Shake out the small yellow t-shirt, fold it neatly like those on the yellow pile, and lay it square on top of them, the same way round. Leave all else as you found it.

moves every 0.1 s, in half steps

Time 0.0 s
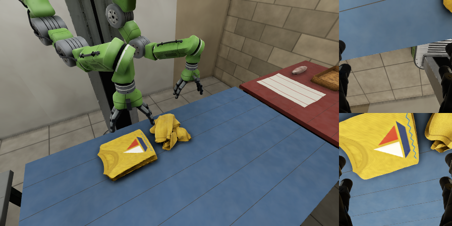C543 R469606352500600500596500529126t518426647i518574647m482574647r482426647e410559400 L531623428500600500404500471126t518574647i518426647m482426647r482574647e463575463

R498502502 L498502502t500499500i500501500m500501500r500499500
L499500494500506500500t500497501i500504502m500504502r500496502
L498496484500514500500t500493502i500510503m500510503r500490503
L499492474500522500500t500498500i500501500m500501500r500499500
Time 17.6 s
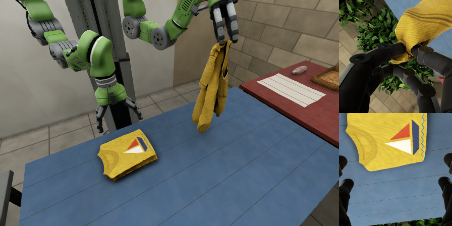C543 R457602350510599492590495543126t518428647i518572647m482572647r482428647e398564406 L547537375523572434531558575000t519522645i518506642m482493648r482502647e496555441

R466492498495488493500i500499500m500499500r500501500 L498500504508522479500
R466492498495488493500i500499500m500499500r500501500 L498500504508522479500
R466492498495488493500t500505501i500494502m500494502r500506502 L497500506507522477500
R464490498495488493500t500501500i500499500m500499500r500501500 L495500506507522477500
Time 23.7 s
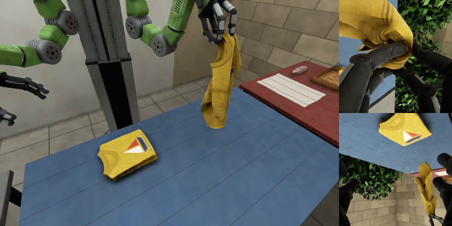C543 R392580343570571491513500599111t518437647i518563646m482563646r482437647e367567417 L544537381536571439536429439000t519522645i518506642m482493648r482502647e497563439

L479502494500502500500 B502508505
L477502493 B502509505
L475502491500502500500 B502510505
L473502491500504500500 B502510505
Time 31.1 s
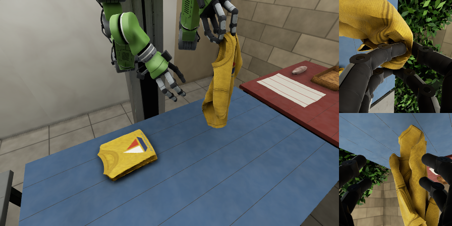C543 R512579370566575495508499600073t518454647i518543647m482543647r482456647e448580428 L546537382536571439536429439000t519522645i518506642m482493648r482502647e526562455

R532500520500506502500t500506500i500490499m500490499r500512499
R530500520500506502500t500504500i500500499m500500499r500501500
R526500517500504502500t500504500i500498500m500498500r500503500
R522500515500504500500t500500499i500506500m500506500r500495499
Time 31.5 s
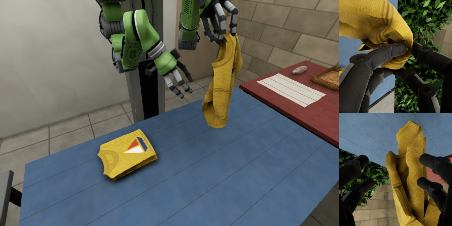C543 R519579374564577492512500599066t518458647i518539646m482539646r482461647e449581429 L546537382536571439536429439000t519522645i518506642m482493648r482502647e526562455

R513500510500502500500r500497499
Rt500499500i500503500m500503500
Rr500498500
hold
R500502502i500499500m500499500r500501500
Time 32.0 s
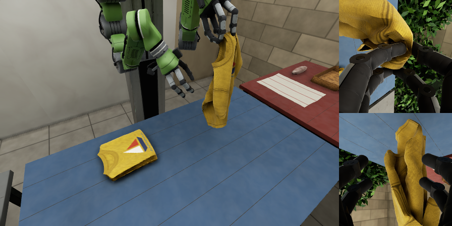C543 R520578375564577492513500599070t518457647i518543646m482543646r482457646e450581429 L546537382536571439536429439000t519522645i518506642m482493648r482502647e526562455

R504502502498504498500t500505500i500494500m500494500r500507500
R509502505498508498500t500502500i500498500m500498500r500502500
R511504505500510498500t500504500i500495500m500495500r500505500
R513504506500510498500t500509499i500487499m500487499r500513499
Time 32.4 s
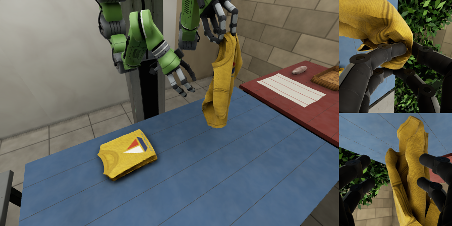C543 R521579375564576488518500598064t518460647i518539646m482539646r482461646e449582430 L546537382536571439536429439000t519522645i518506642m482493648r482502647e526562455

R515506506498512498500t500501500i500498500m500498500r500502500
R519504506498512496500t500507499i500491499m500491499r500509499
R519504506498514496500t500501500i500502500m500502500r500497500
R521504506498514496500t500502500i500499500m500499500r500500501
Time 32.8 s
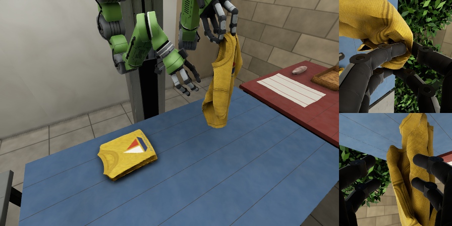C543 R526579376564574481528500596049t518467646i518531646m482531646r482468646e449583432 L546537382536571439536429439000t519522645i518506642m482493648r482502647e526562455

R523504507498514496500t500501500i500498500m500498500r500502500
R524504505498514496500t500506499i500490498m500490498r500511498
R526504505498514496500t500504500i500498500m500498500r500503500
R528502505498514496500t500506499i500492499m500492499r500508499
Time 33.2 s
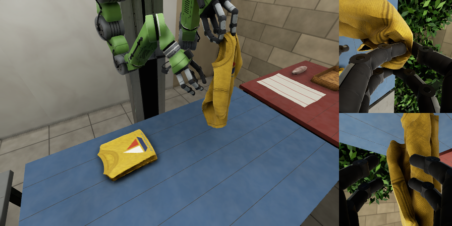C543 R532580376564572473538500592040t518471646i518527645m482527645r482474646e449585433 L546537382536571439536429439000t519522645i518506642m482493648r482502647e526562455

R526502505498514496500t500500501i500501501m500501501r500499501
R526502503498512498500t500502500i500497500m500497500r500504500
R528500499t500509498i500488497m500488497r500513497
R531502493500502498500t500501501i500502501m500502501r500497501
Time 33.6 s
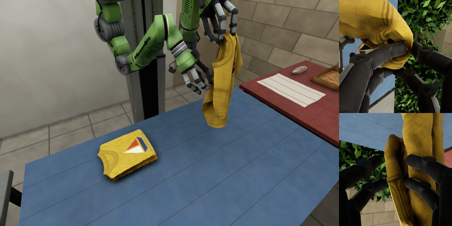C543 R538580376563571468545501590026t518477645i518519644m482519644r482482645e451585433 L546537382536571439536429439000t519522645i518506642m482493648r482502647e526562455

R532502488t500498501
R530502483r500491502
R528500483
R524500487
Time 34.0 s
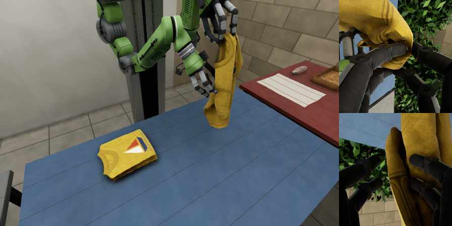C543 R544580373563571468545500589037t518473646i518526647m482526647r482473647e457584429 L546537382536571439536429439000t519522645i518506642m482493648r482502647e526562455

R513502493
R504502498
hold
hold
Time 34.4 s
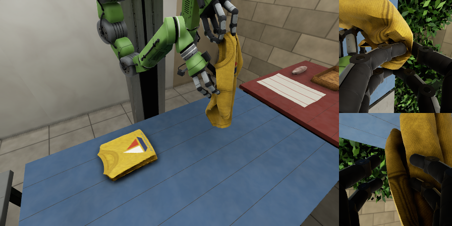C543 R546580372563571469545500590038t518473646i518526647m482526647r482473647e458584428 L546537382536571439536429439000t519522645i518506642m482493648r482502647e526562455

hold
hold
hold
hold
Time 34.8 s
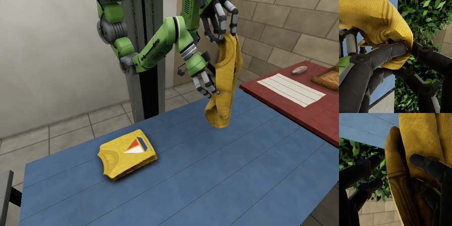C543 R546580372563571469545500590038t518473646i518526647m482526647r482473647e458584428 L546537382536571439536429439000t519522645i518506642m482493648r482502647e526562455

hold
hold
hold
hold
R504502498t500501500i500498500m500498500r500502500
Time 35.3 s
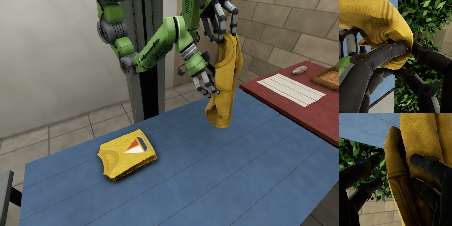C543 R545580372563571468545500590038t518473646i518526647m482526647r482473647e458584428 L546537382536571439536429439000t519522645i518506642m482493648r482502647e526562455

R511502493t500503500i500494499m500494499r500506499
R513504489t500513496i500481494m500481494r500519494
R513504491t500503500i500497500m500497500r500503500
Rt500507499i500491498m500491498r500509498
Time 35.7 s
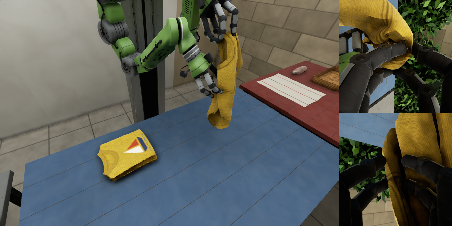C543 R548581370563571469545500589017t518482645i518515644m482515644r482485644e460583426 L546537382536571439536429439000t519522645i518506642m482493648r482502647e526562455

R502500500t500496502i500507503m500507503r500493503
hold
Rt500502501i500499502m500499502r500501502
Ri500496501m500496501r500504501
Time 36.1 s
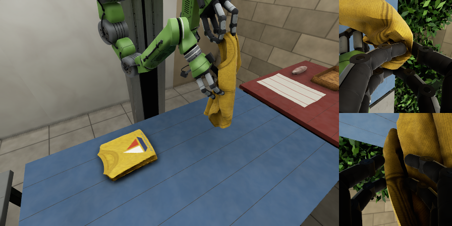C543 R549580369563571468545500590024t518480646i518519647m482519647r482480647e460583426 L546537382536571439536429439000t519522645i518506642m482493648r482502647e526562455

Ri500495500m500495500r500505500
Rt500505500i500494500m500494500r500506500
Ri500494500m500494500r500506500
Rt500505500i500494500m500494500r500506500
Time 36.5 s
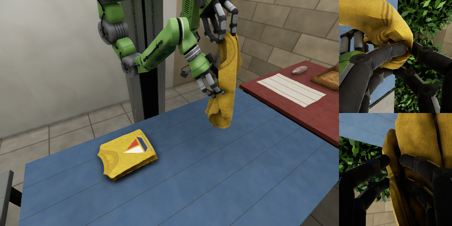C543 R549580369563571468545500590012t518486646i518513647m482513647r482486647e460583426 L546537382536571439536429439000t519522645i518506642m482493648r482502647e526562455

Rt500505501i500494500m500494500r500506500
Rt500505500i500494499m500494499r500506499
Rt500505500i500494500m500494500r500506500
Rt500506500i500495500m500493499r500507499
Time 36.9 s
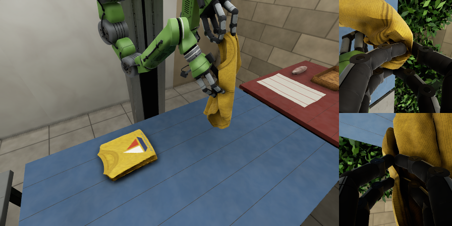C543 R549580369563571468545500590000t518492647i518506647m482508648r482491648e460583426 L546537382536571439536429439000t519522645i518506642m482493648r482502647e526562455

Rt500506500i500494500m500492499r500508499
Rt500507499i500494499m500496498r500505498
Rt500510495i500485493m500484492r500517492
Rt500520488i500470482m500469482r500531482
